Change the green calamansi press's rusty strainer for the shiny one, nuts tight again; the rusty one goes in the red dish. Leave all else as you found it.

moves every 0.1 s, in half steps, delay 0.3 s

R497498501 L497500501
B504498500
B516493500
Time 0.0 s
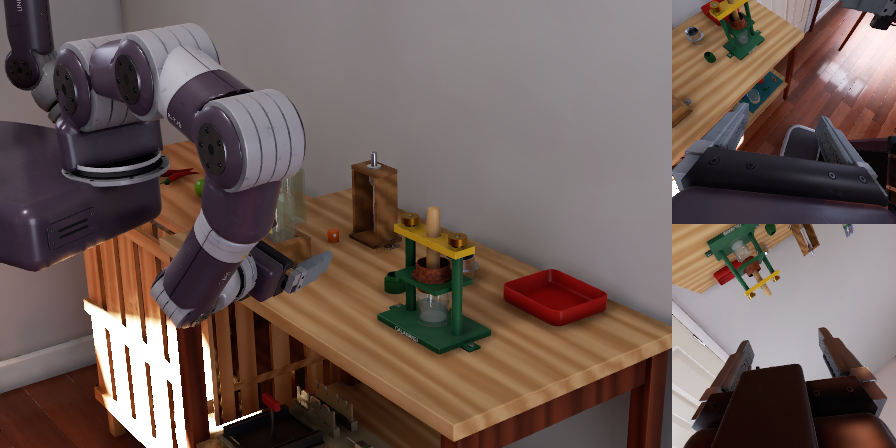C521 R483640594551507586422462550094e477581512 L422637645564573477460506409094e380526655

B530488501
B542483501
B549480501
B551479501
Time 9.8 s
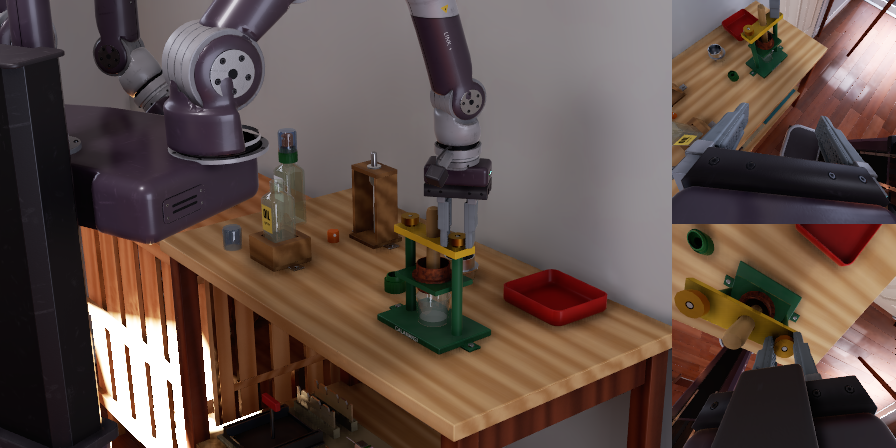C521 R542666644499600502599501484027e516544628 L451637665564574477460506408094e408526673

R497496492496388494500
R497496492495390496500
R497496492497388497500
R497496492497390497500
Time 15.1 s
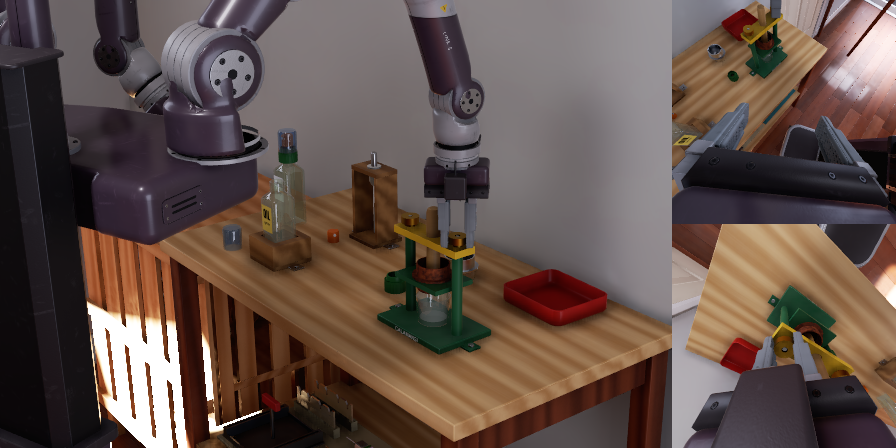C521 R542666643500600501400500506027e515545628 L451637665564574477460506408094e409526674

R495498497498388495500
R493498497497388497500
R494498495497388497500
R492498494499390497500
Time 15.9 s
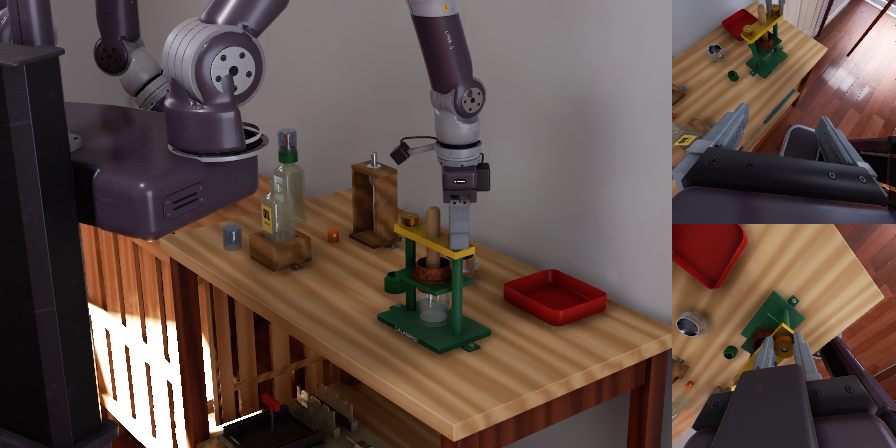C521 R542665643500600500504500400027e516544628 L451637665564574477460506408094e409526674

R493498490495388497500
R493498490495388497500
R494498489495390496500
R494498489494390495500
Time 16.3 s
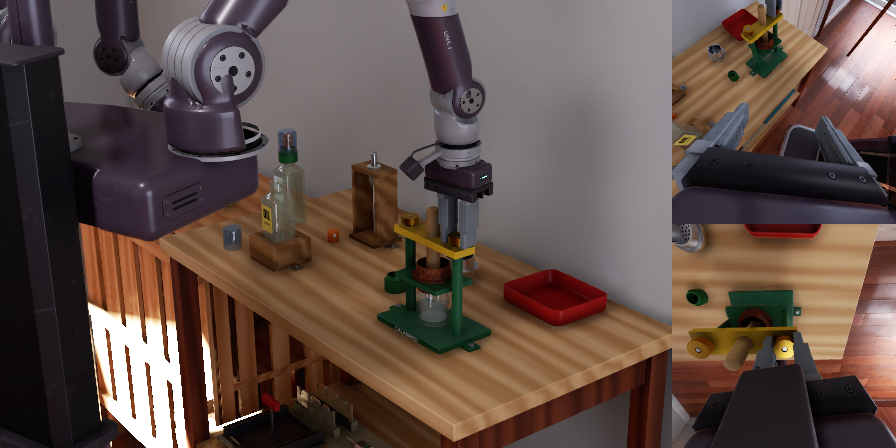C521 R542665644500600502577501436027e516544628 L451637665564574477460506408094e409525674

R496498489494388495500
R496498489495388496500
R498498490497388497500
R498498490498390495500
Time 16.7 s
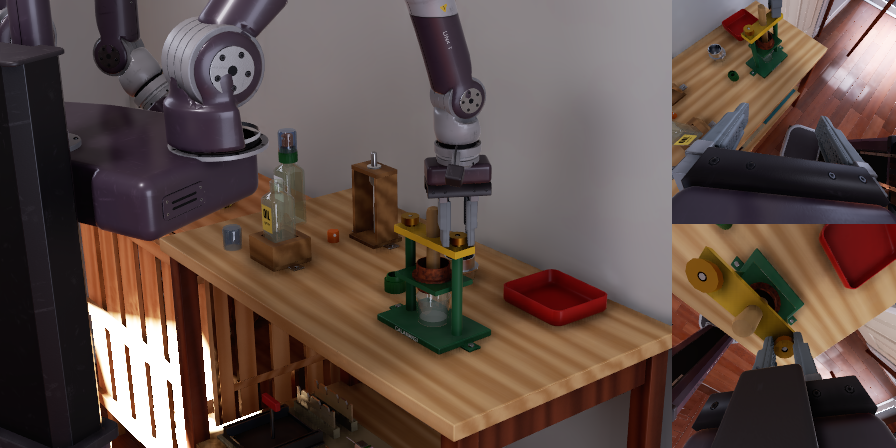C521 R542665644499600501599501514027e515544628 L451637665564573477460506408094e409525674

R498498490496390494500
R500498491496388494500
R500498491497390497500
R500498491497398497500
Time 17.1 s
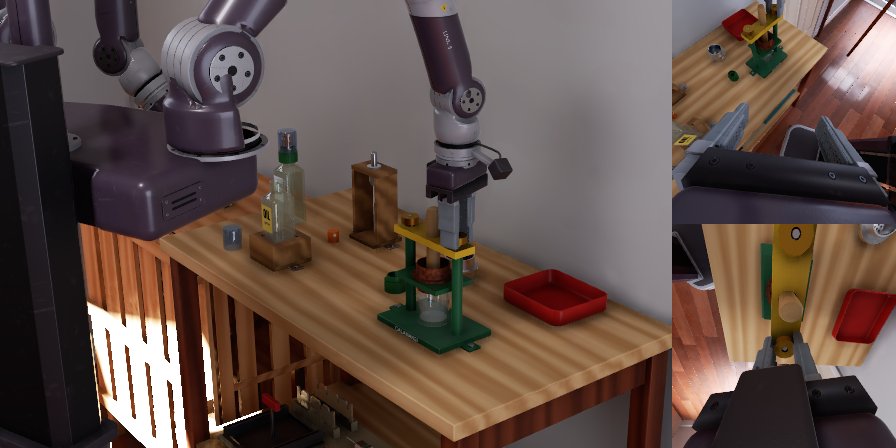C521 R541665644498600501564500577027e515544628 L451637665564573477460506408094e409525674

R499498493499434497500
hold
hold
hold
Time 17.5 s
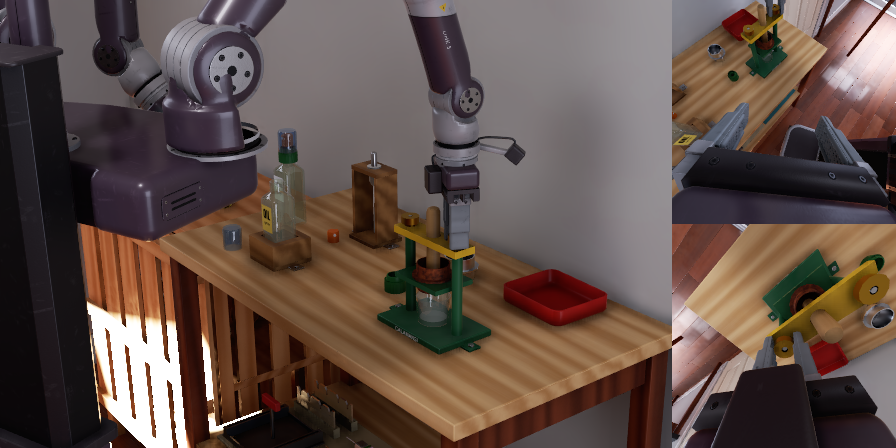C521 R541665643499600500479499598027e515544628 L450637665564573477460506408094e409526674

R501498494500546500511
R501498494500592500500
R500498496502612501500
R498498499502610501500
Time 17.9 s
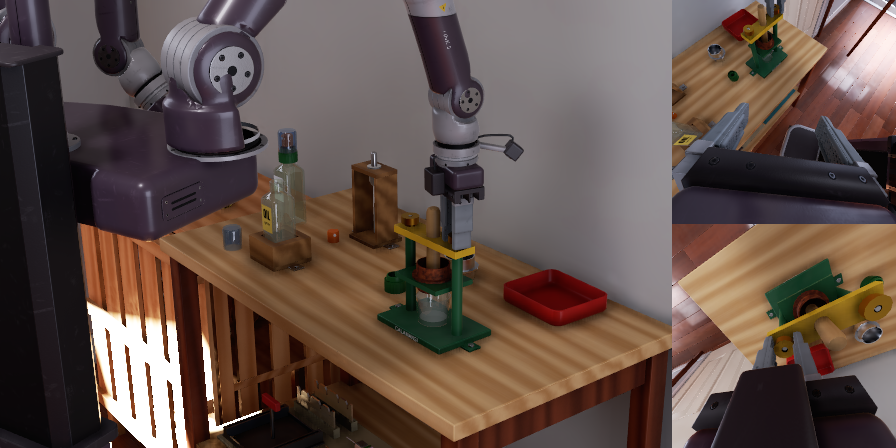C521 R541665643499600501468499595027e515544628 L451637665564573477460506408094e409526674

R497498501502610501500
R497498501502612501500
R496498498501612503500
R496496498501610503500
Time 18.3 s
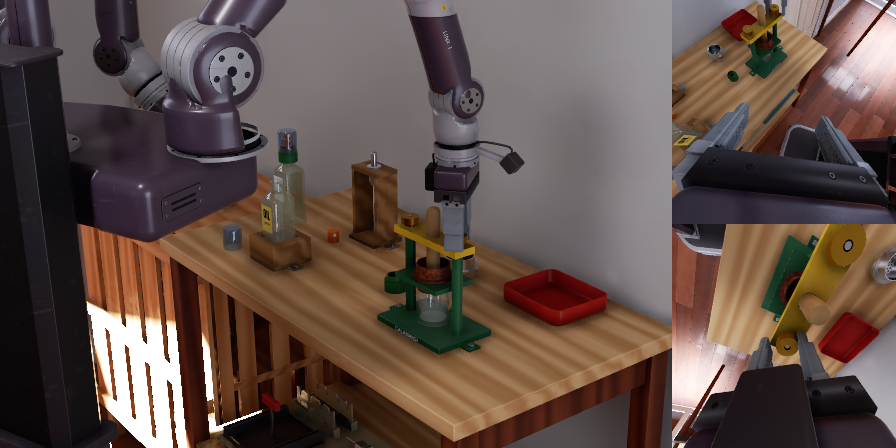C521 R542665642500600500541500591038e515544628 L451637664564574477460506408094e409526674

R498496499502610501500
R498498499504612502500
R498498499504610502500
R498498499502610501500
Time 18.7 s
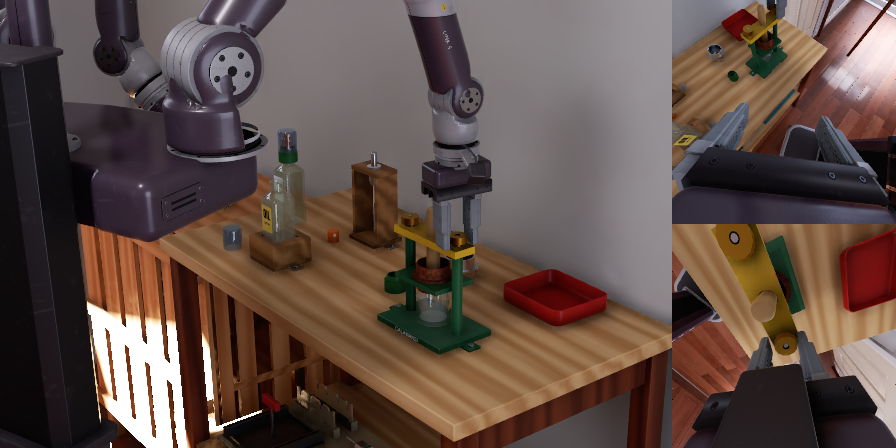C521 R541665643500600500595500531038e515544628 L451637665564574477460506408094e409526674

R498498499501610503500
R496498498503612503500
R498498499504612502500
R498498499502612501500
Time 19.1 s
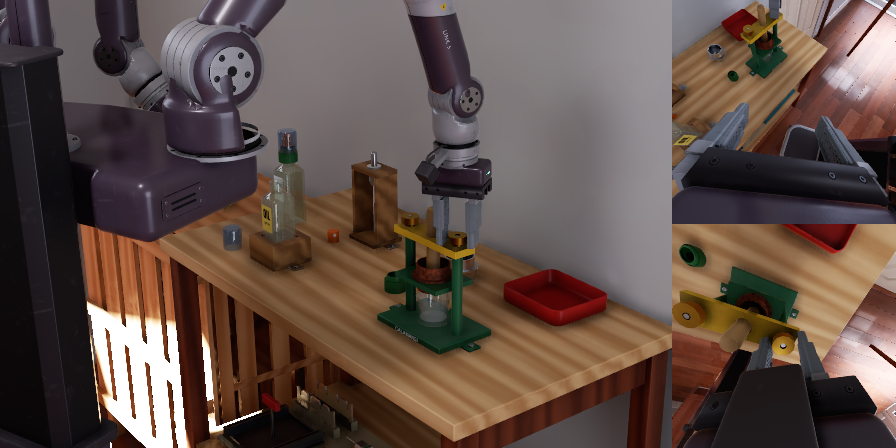C521 R542665643500600500587500450038e515544628 L451637665564574477460506408094e409526674

R496498498502610501500
R496498498502612501500
R498498499504610502500
R497498501504612502500
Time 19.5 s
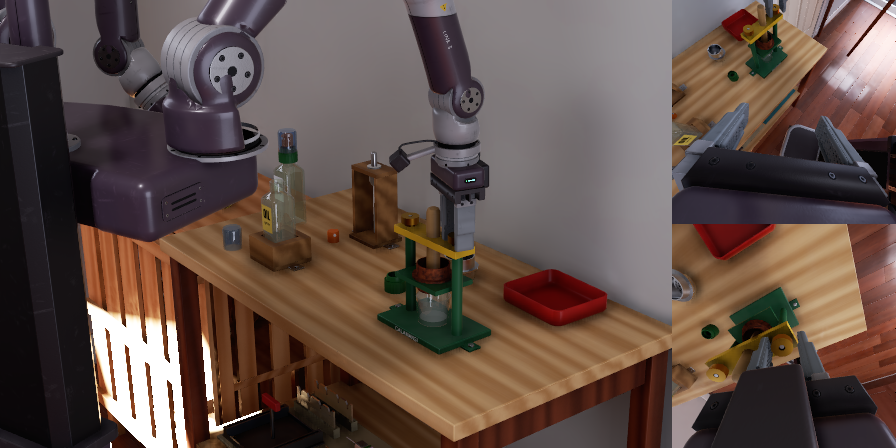C521 R542665643500600500521500402038e515544628 L451637665564574477460506408094e409526674

R498498499502610501500
R498498499502610501500
R498498499504610502500e507498503 Le498500499
R496498498504610502500
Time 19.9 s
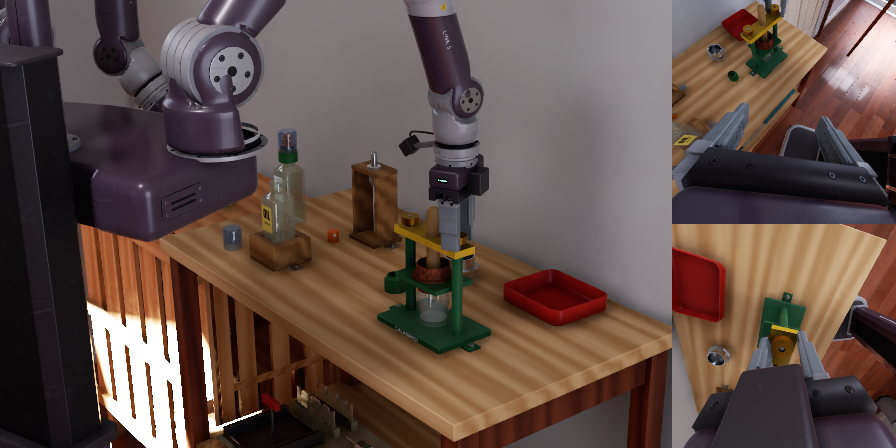C521 R541665643500600500441500420038e515544628 L451637665564574477460506408094e409526674

R496498498502612501500
R498498499502612501500
R499496502504610502500
R497498501504602502500
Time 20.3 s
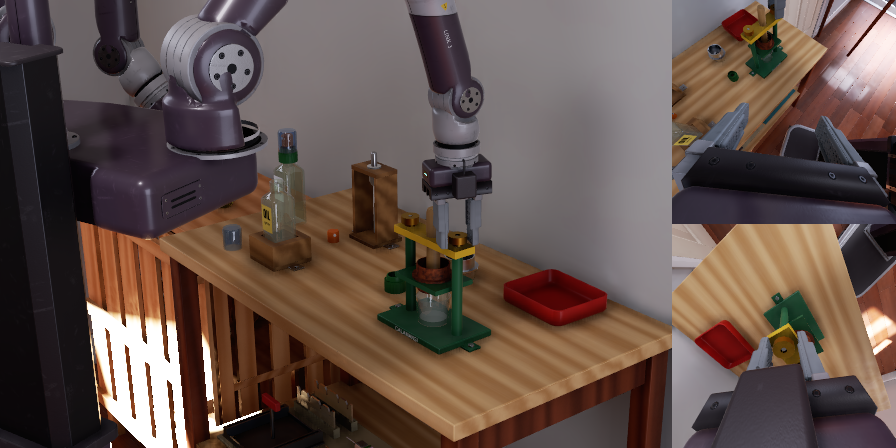C521 R541665642500600500401500489038e516544628 L451637665564574477460506408094e409526674

R498498499502564501500
R498498499500522500500
hold
hold
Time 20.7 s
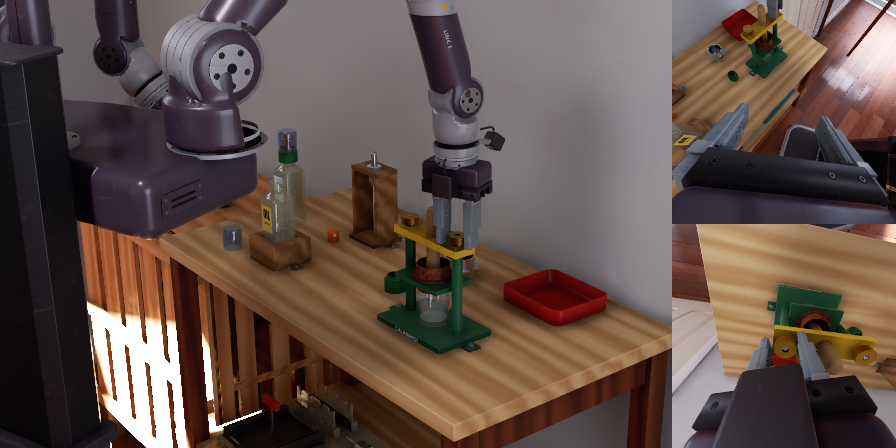C521 R541665643500600500424500565038e516544628 L451637665564574477460506408094e409526674

R498498499498452499462
R496498498498406499500
R497498497499390497500
R499498497497390497500
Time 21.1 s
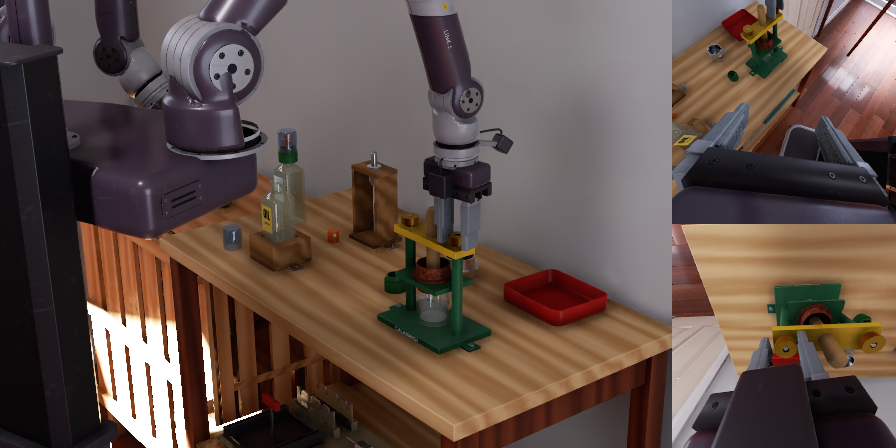C521 R542665643500600500431500573038e516544628 L451637665564574477460506408094e409526674

R497498497497390497500
R496498498497388497500
R495498497497388497500
R495498497498388495500
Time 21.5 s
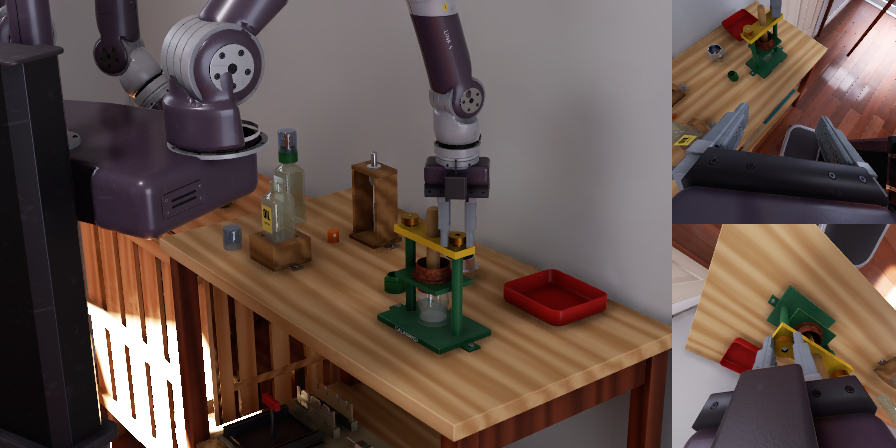C521 R542665643499600500400499506027e516544628 L451637665564574477460506408094e409526674

R495498497498388495500
R493498497497388497500
R494498495497390497500
R492498494497388497500
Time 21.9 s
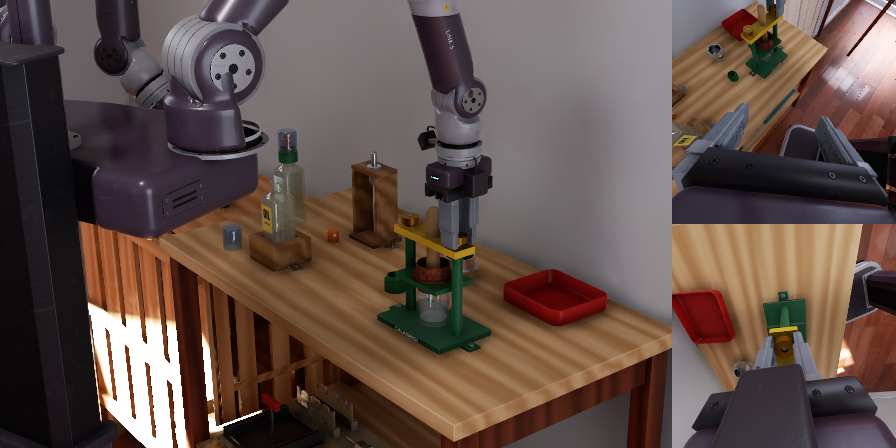C521 R542665643499600500429500430027e516544628 L451637665564574477460506408094e409526674

R492498494497388497500
R492498494496388498500
R491498491496388498500
R491498491496388498500
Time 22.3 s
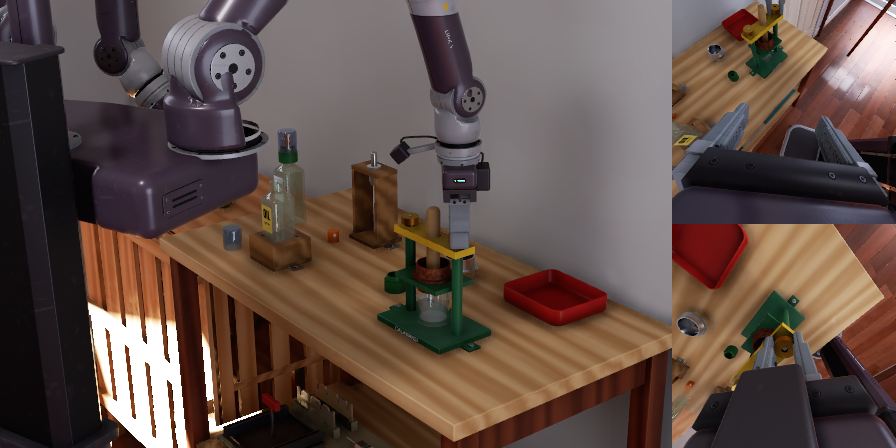C521 R542665643500600500504500400027e516544628 L451637665564574477460506408094e409526674

R493498490495390497500
R493498490495390497500
R494498489495388496500
R494498489494388495500
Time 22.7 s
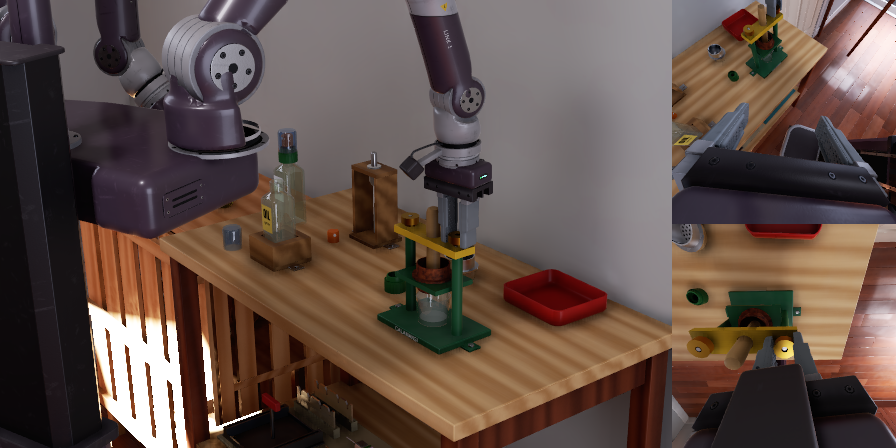C521 R542665644500600502577501437027e515544628 L451637665564574477460506408094e409526674

R496498489494388495500
R496498489495388496500
R498498490497390497500
R498498490496390494500
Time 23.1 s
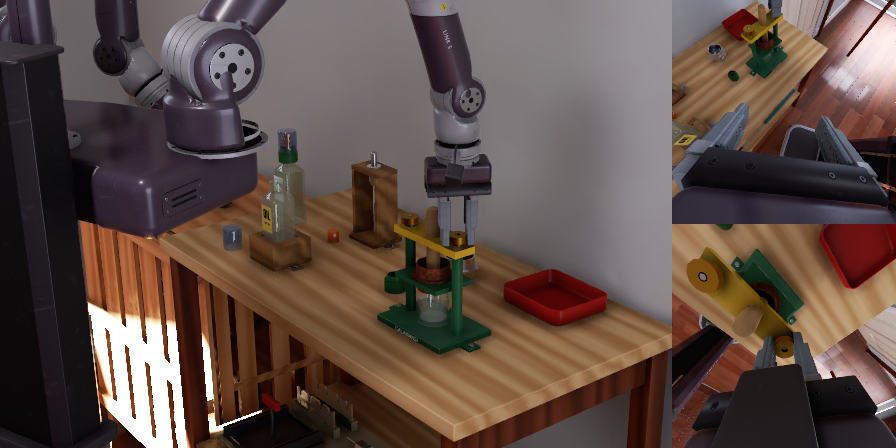C521 R542665644499600501599501514027e515544628 L451637665564573477460506408094e409526674

R498498490496390494500
R500498491497390497500
R500498491497390497500
R500498491497398497500
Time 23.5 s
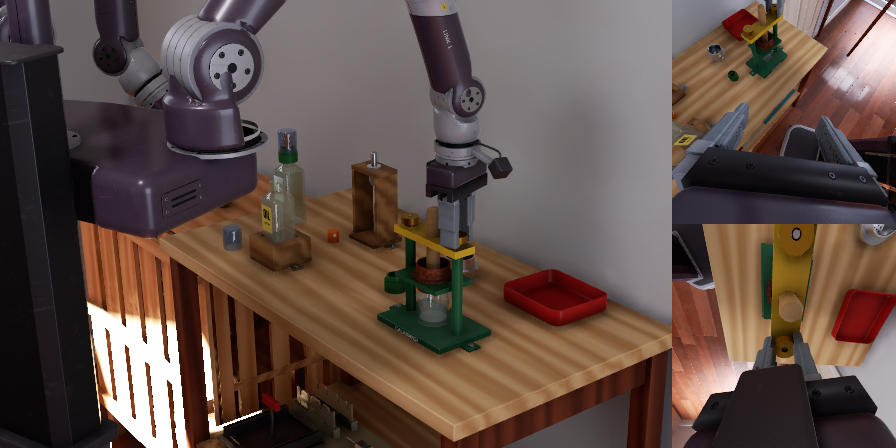C521 R541665644499600501555500583027e515544628 L450637665564573477460506408094e409526674

R501498494497434497500
R501498494499476497500
hold
hold
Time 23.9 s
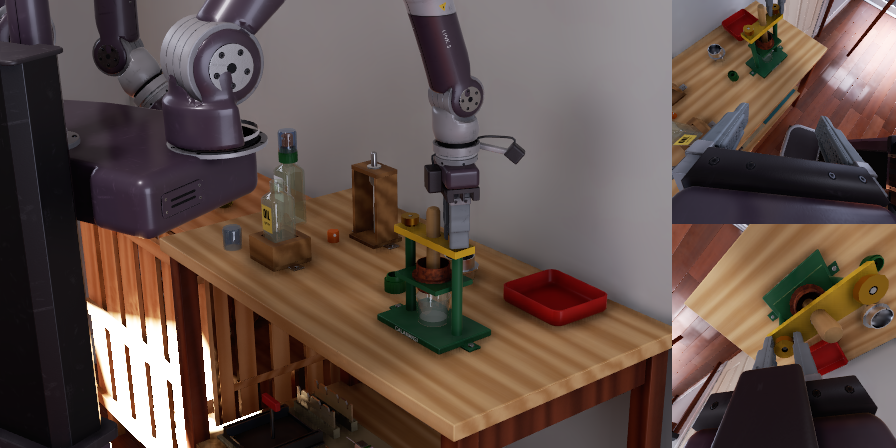C521 R541665643499600500487500599027e515544628 L450637665564573477460506408094e409526674

R501498494500548500511
R501498494500594500500
R500498496502612501500
R498498499502612501500
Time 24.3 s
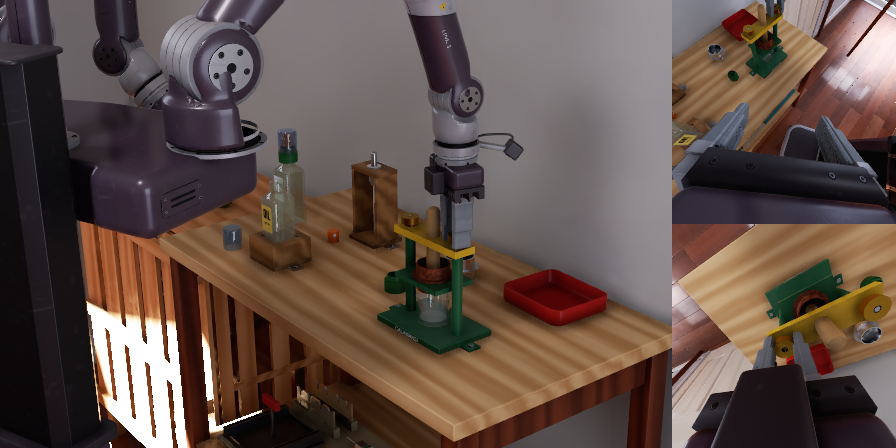C521 R541665643499600500468499595027e515544628 L450637665564573477460506408094e409526674

R497498501502610501500
R497498501502612501500
R496498498501610503500
R496496498501612503500
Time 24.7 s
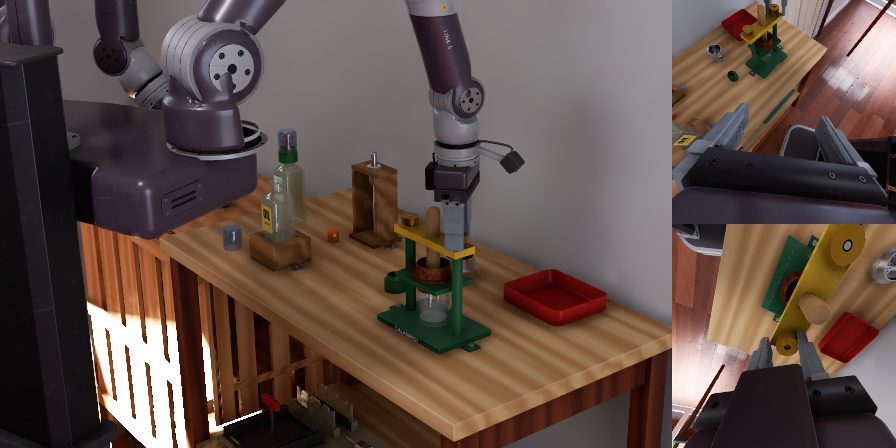C521 R542665642500600500541500591038e515544628 L451637664564574477460506408094e409526674

R498496499502610501500
R498498499502612501500
R498498499504612502500
R498498499504612502500
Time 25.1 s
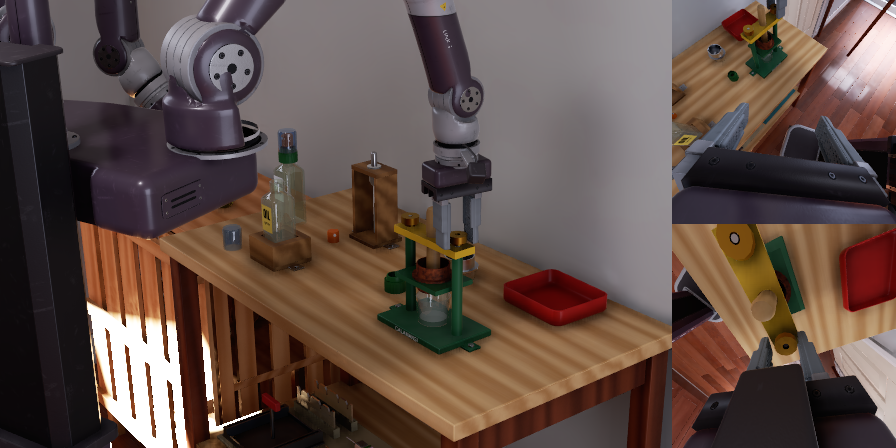C521 R541665643500600500595500530038e515544628 L451637665564574477460506408094e409526674

R498498499502610501500
R496498498501612503500
R496498498504610502500
R498498499504612502500
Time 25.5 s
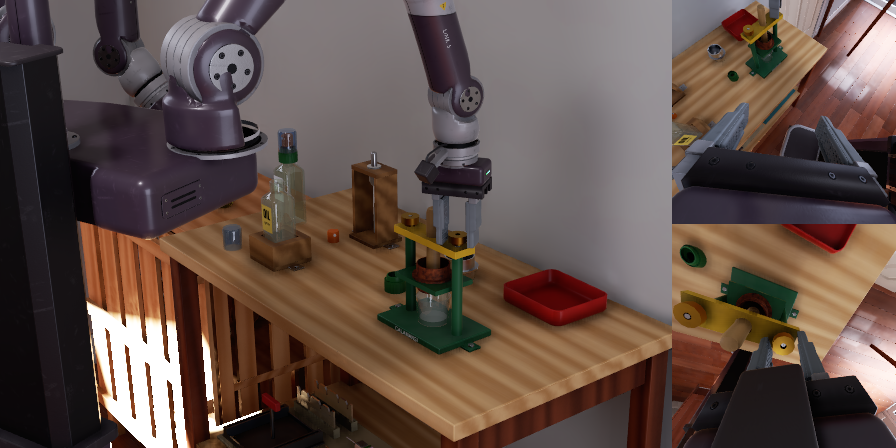C521 R542665643500600500591500459038e515544628 L451637665564574477460506408094e409526674

R498498499504612502500
R498498499502610501500
R498498499501610503500
R497498501504610502500
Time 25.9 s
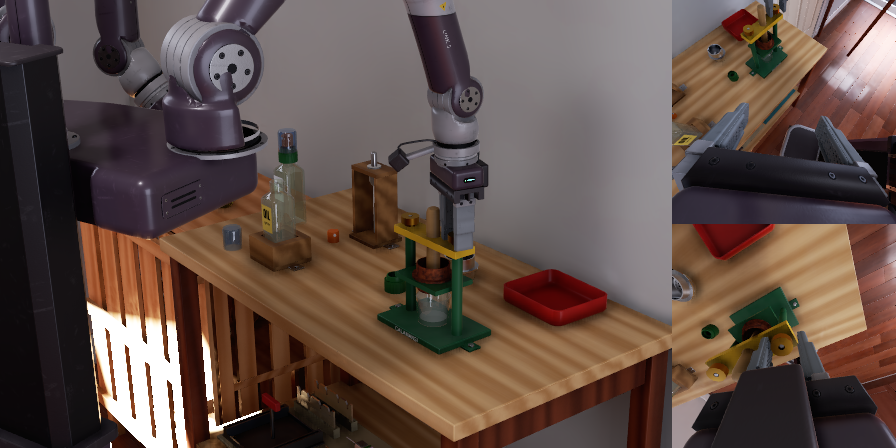C521 R541665642500600500520500402038e515544628 L451637665564574477460506408094e409526674

R497498501504610502500
R496498498502610501500
R496498498502610501500
R498498499504610502500
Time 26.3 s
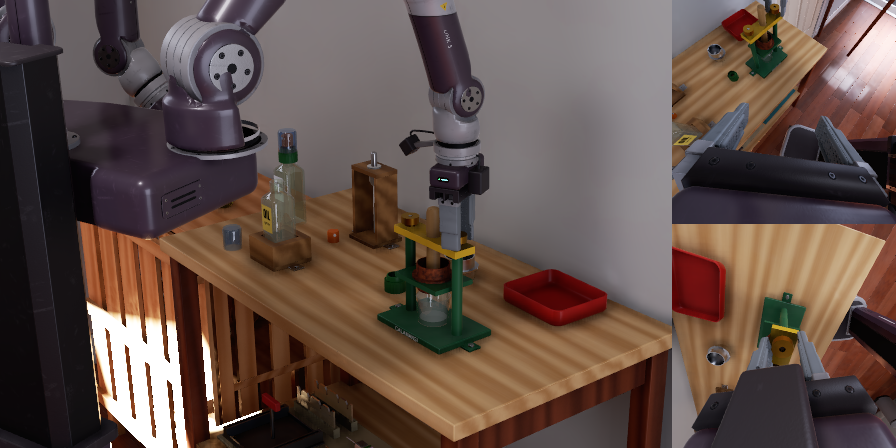C521 R542665643500600500441500419038e515544628 L451637665564574477460506408094e409526674

R498498499504612502500
R498498499502612501500
R498498499501610503500
R498498499502602501500
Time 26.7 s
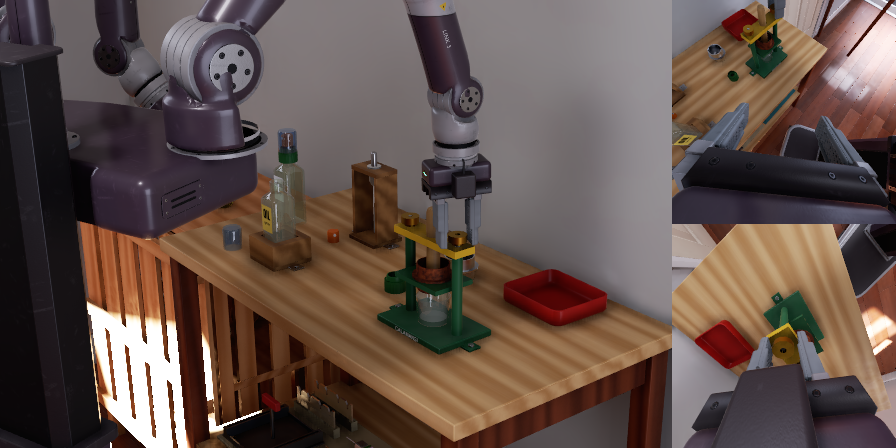C521 R541665643500600500401500489038e515544628 L451637665564574477460506408094e409526674

R496498498502564501500
R496498498500522500500
hold
hold
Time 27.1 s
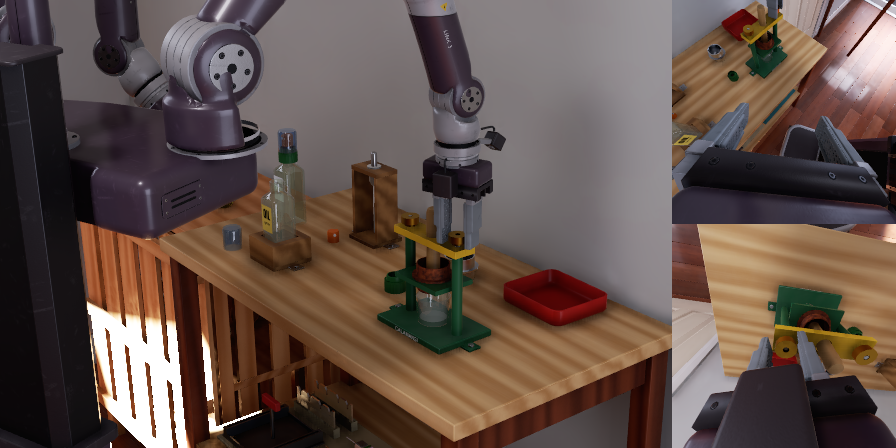C521 R542665643500600500424500565038e515544628 L451637665564574477460506408094e409526674

R497496501500452500462
R497496501498406499500
R498498499499392497500
R499498497499390497500
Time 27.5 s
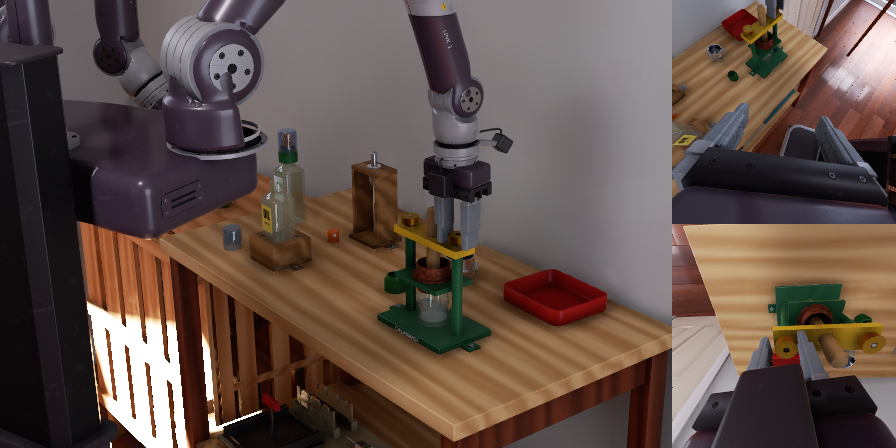C521 R542665642500600500431500573038e515544628 L451637665564574477460506408094e409526674

R497498497497388497500
R496498498497388497500
R495498497497388497500
R495498497498388495500
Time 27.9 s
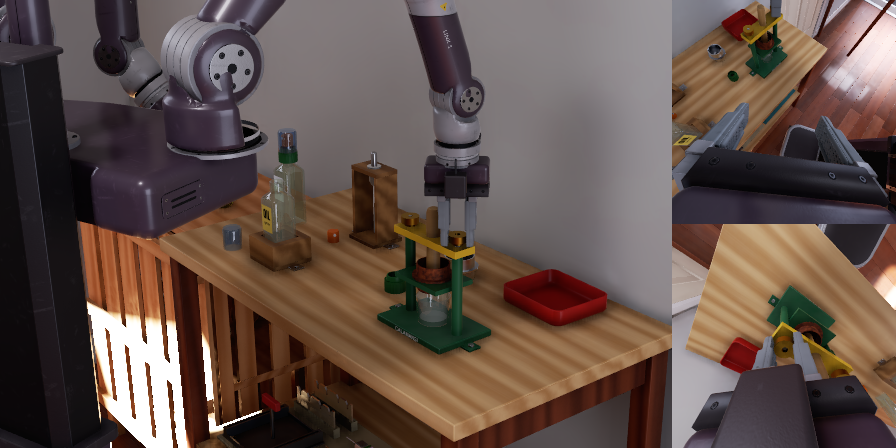C521 R542665643499600501400499506027e515544628 L451637665564574477460506408094e409526674

R495498497498390495500
R493498497498388495500
R493498497497388497500
R492498494497388497500
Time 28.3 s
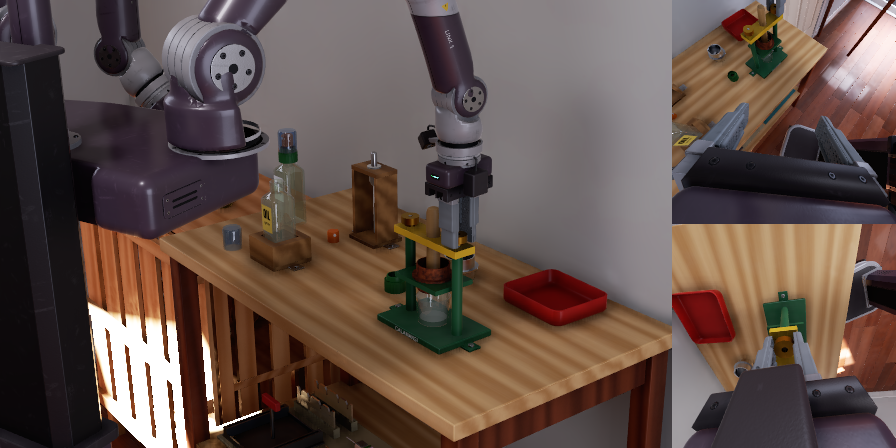C521 R542665643499600500428499430027e515544627 L451637665564574477460506408094e409526674

R492498494497386497500
R492498494496388498500
R491498491496390498500
R491498491496390498500
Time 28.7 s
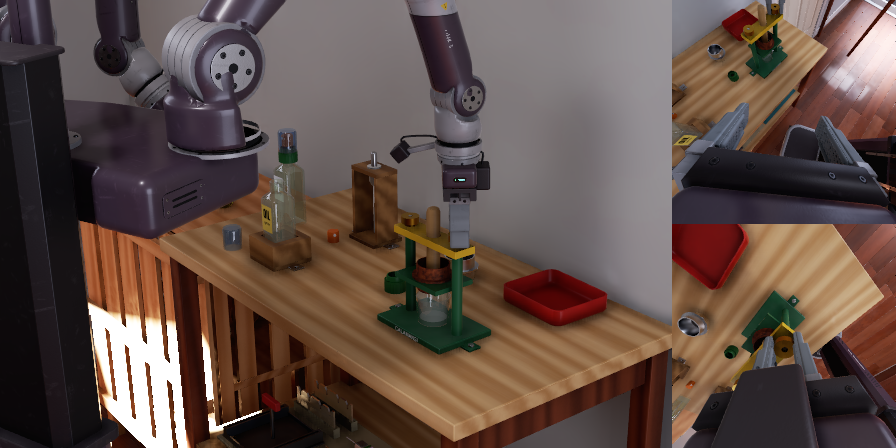C521 R542665643500600500504500400027e515544628 L451637665564574477460506408094e409526674

R492498490495388497500
R492498490493388497500
R494498489493386497500
R494498489495390497500
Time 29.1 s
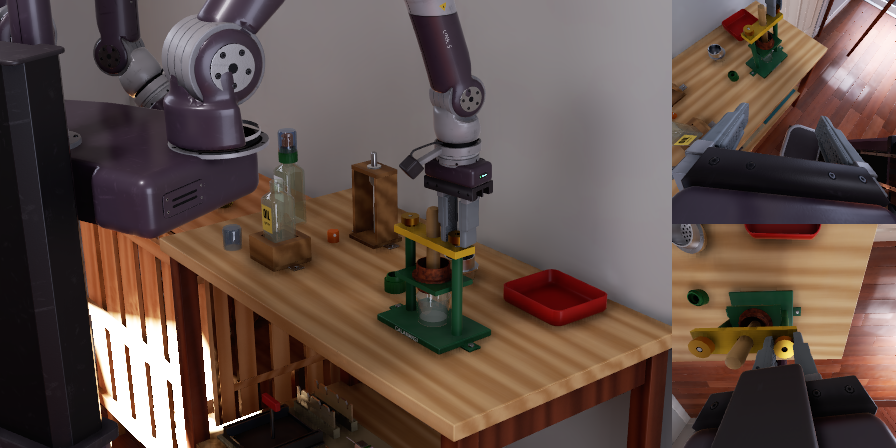C521 R542665644500600502577501436027e515544627 L451637665564574477460506408094e409526674

R496498489495388496500
R497498488495388496500
R499498488496388494500
R499498488496388494500
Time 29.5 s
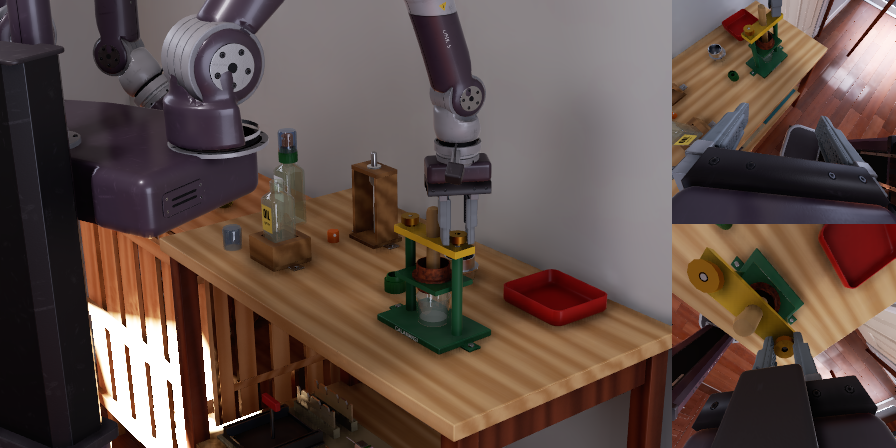C521 R542665644499600501599501514027e515544627 L451637665564573477460506408094e409525674

R498498490498388495500
R500498491497390497500
R500498491497390497500
R500498491498398495500
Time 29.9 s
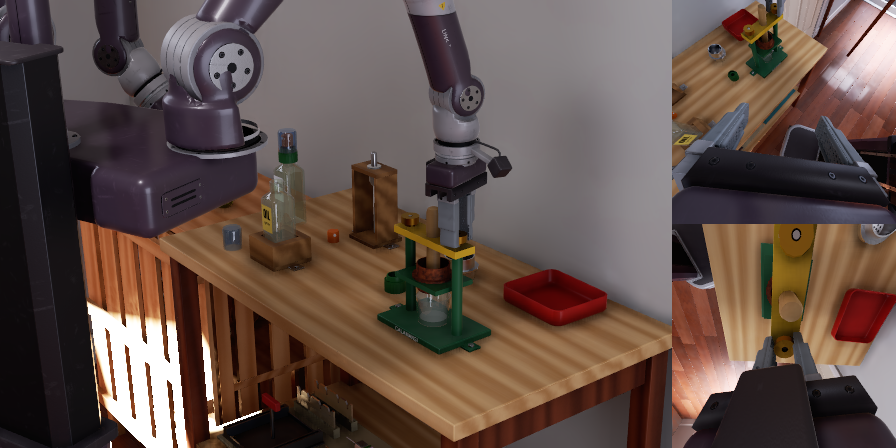C521 R541665644499600500555500583027e515544627 L450637665564573477460506408094e409526674

R501498494498434495500
R501498494499476497500
hold
hold
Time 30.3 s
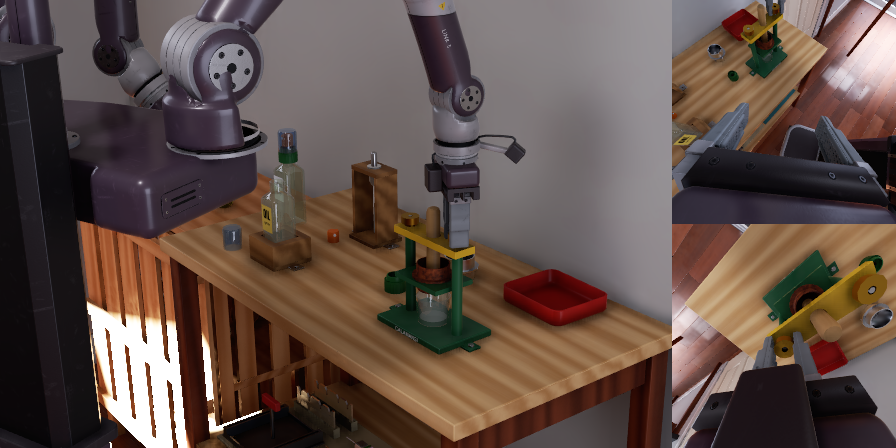C521 R541665643499600500487499599027e515544627 L450637665564573477460506408094e409526674

R501498494498500499511
hold
hold
hold
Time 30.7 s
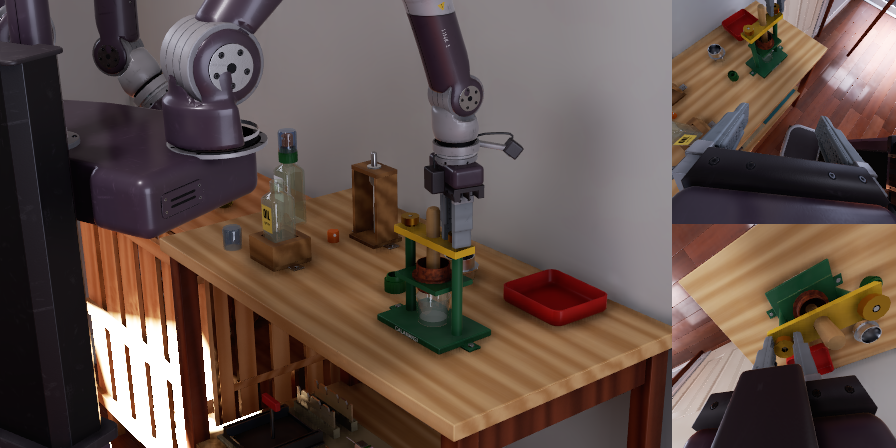C521 R541665643499600501468499595027e514544627 L450637665564573477460506408094e409526674

R497498501500508500500
R497498501500548500500
R497498501502588501500
R496498498502606501500
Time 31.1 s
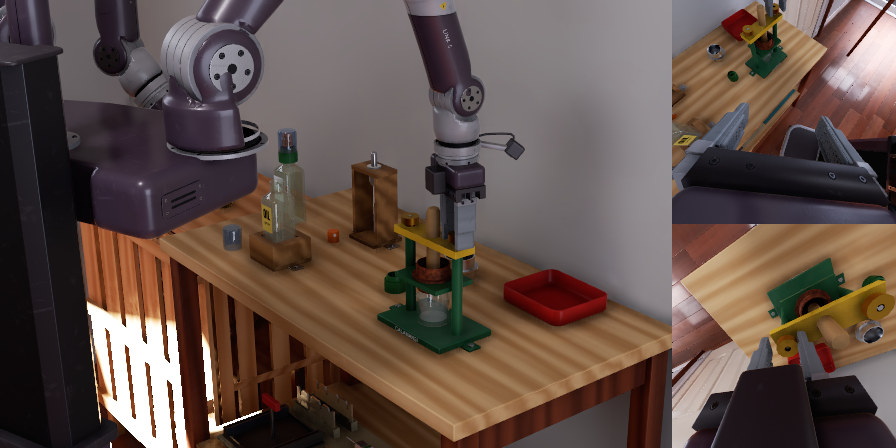C521 R542665642500600500468500595038e515544627 L451637664564574477460506408094e409526674

R497498497502610501500
R498498499502612501500
R498498499504612502500
R498498499504612502500
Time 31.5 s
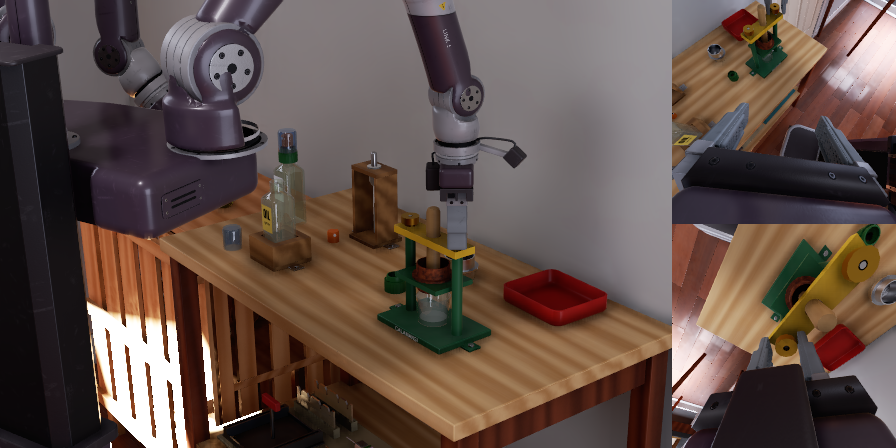C521 R541665643500600500522500598038e514544627 L451637665564574477460506408094e409526674

R498498499501612503500
R496498498501610503500
R498498499502610501500
R498498499502610501500
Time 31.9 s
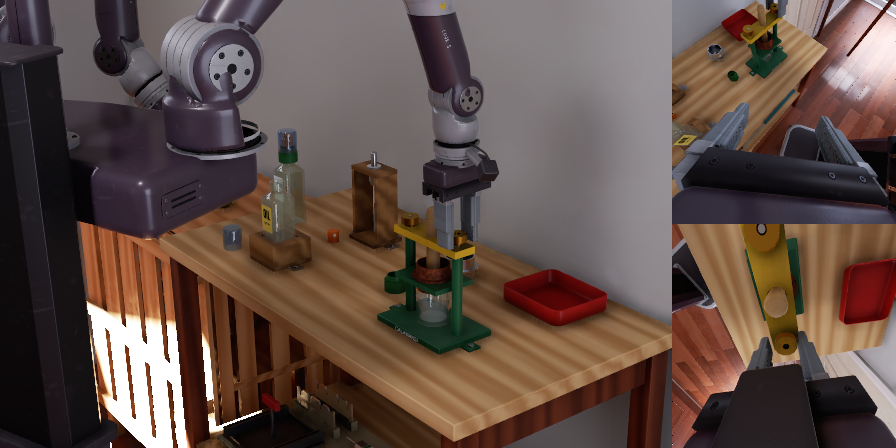C521 R542665642500600500587500549038e515544627 L451637665564574477460506408094e409526674

R497498501504612502500
R496498500504612502500
R496498498501612503500
R498498499501610503500
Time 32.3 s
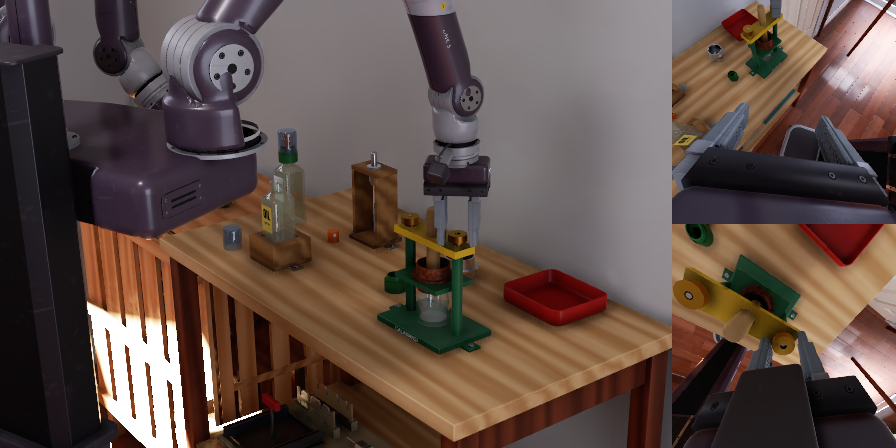C521 R542665642500600500598500479038e515544627 L451637665564574477460506408094e409526674

R498498499504612502500
R498498499504612502500
R498498499502602501500
R498498499500564500500
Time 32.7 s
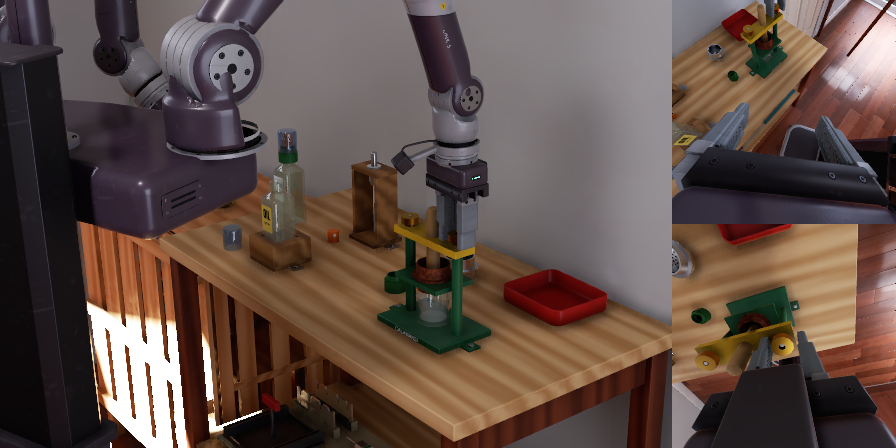C521 R541665643500600500541500409038e515544628 L451637665564574477460506408094e409526674

R496498498500524500500
hold
hold
R498496499500498500462
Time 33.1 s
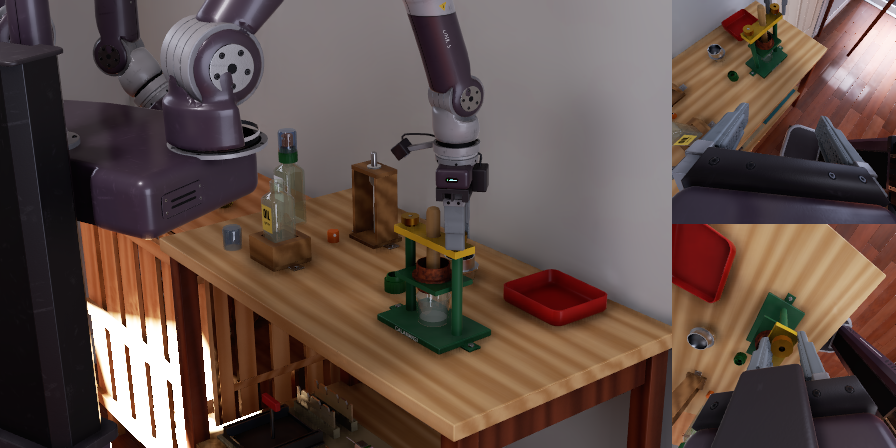C521 R542665643500600500475500403038e515544628 L451637665564574477460506408094e409526674

hold
hold
hold
hold
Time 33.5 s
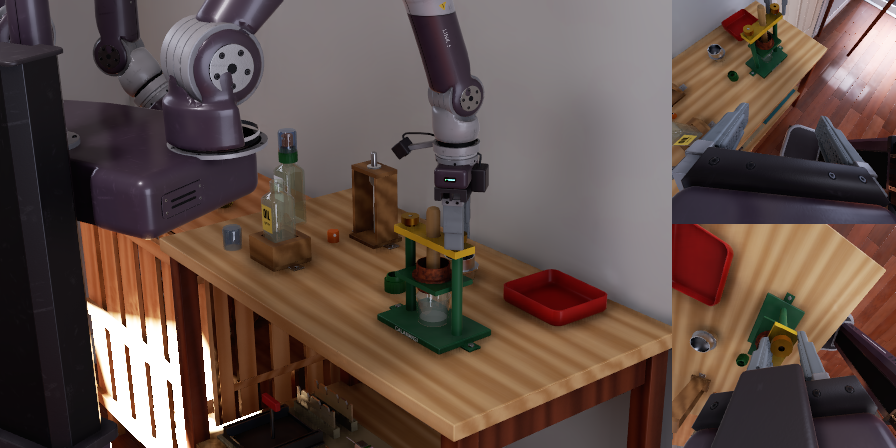C521 R541665642500600500471500404038e515544627 L451637665564574477460506408094e409526674

hold
hold
hold
R494500495500492500500
R494500495500454500500
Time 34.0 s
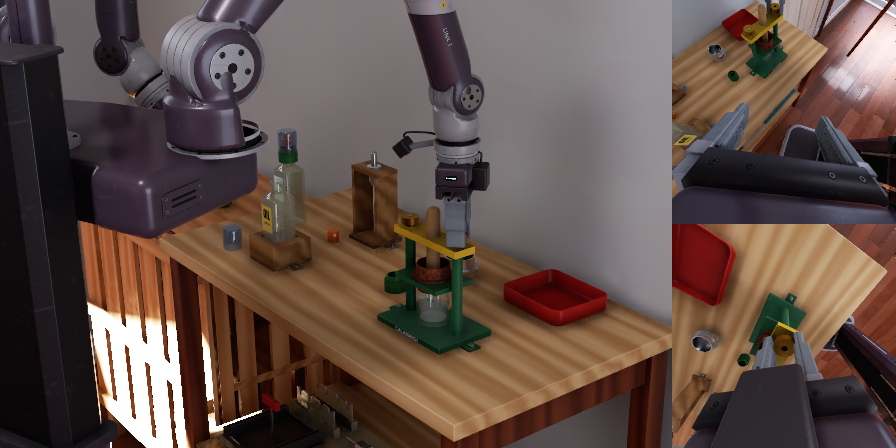C521 R542664643500600500471500404028e514544628 L451637665564574477460506408094e409526674

R494500495498412499500
R494500493496394498500
R494500493496390498500
R494500493496388498500
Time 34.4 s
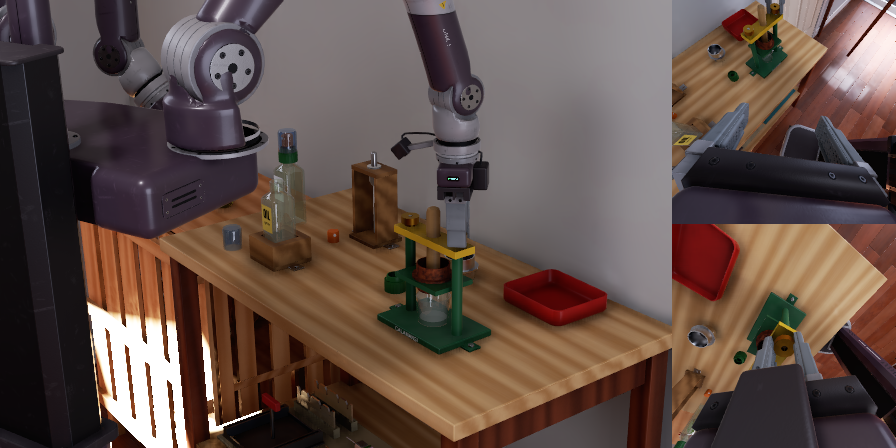C521 R542664643500600500485500401028e514544628 L451637665564574477460506408094e409526674

R494500493496388498500
R494500493496386498500
R496500494496388498500
R496500494495386497500
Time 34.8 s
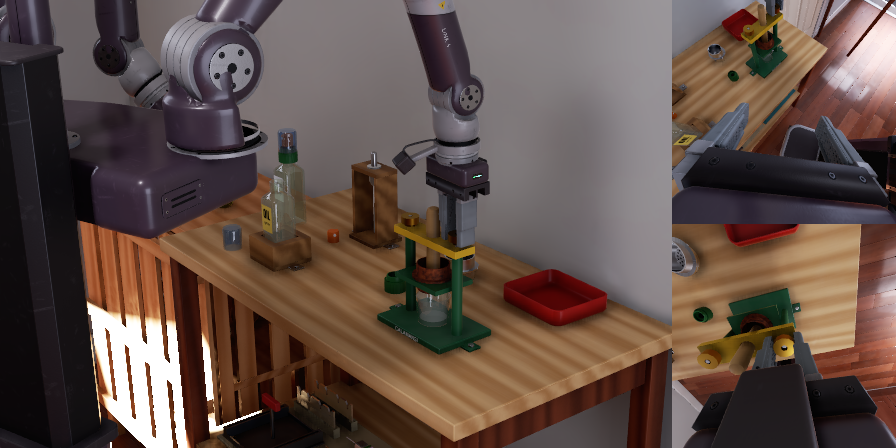C521 R542664643500600501561501421028e514544627 L451637665564573477460506408094e409526674

R496500494495388496500
R496500494496388494500
R496500494498388495500
R496498494497388497500
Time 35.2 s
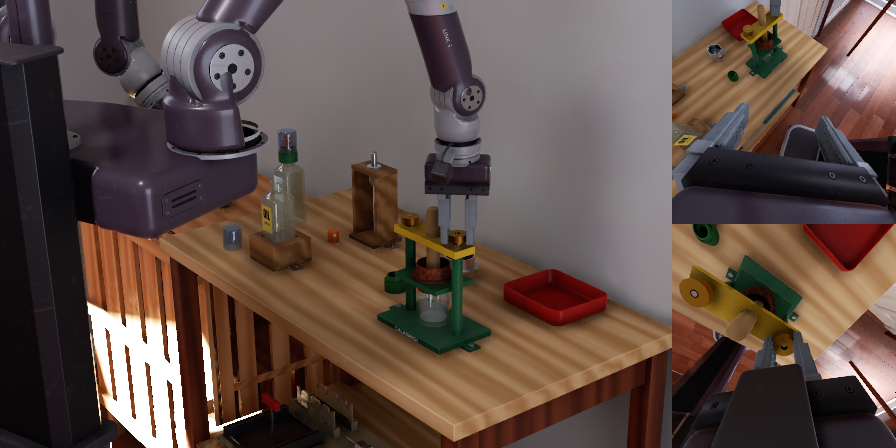C521 R542664643499600501600501493027e515544627 L451637665564574477460506408094e409526674

R496496494497386497500
R496496494497388497500
R494494493497386497500
R494492493497388497500
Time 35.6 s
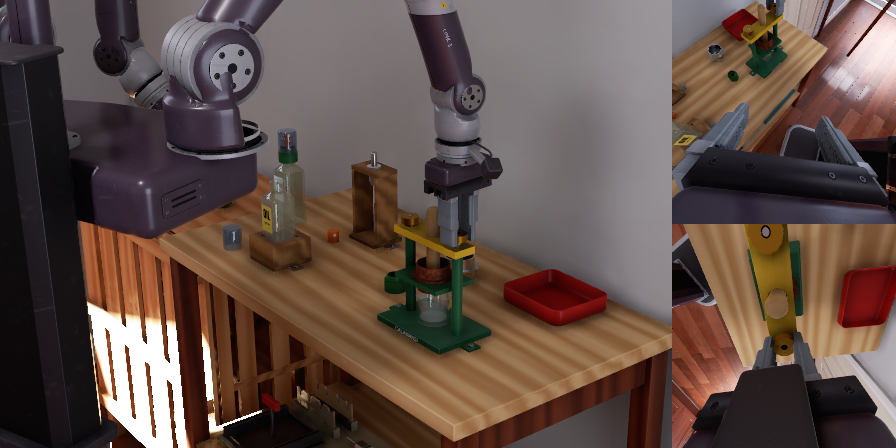C521 R542664643499600500572501569027e514544627 L451637665564574477460506408094e409526674

R494494493496394498500
R494496493498434499500
hold
hold
